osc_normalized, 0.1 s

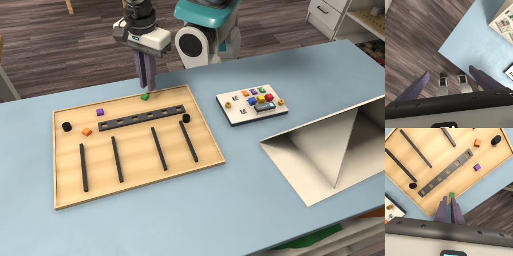R 7 -557 61, -1 0 -100, -100 7 1, 13. L 441 0 234, 0 0 -100, 0 -100 0, 128. Base. Camera 342 -1037 552, -25 60 -76, 91 41 3

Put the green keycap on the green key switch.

[-0.023, -0.008, -0.010, -0.012, -0.004, 0.024, 0.56, 0.000, 0.000, 0.000, 0.000, 0.000, 0.000, -1.00, 0.000, 0.000, 0.000]
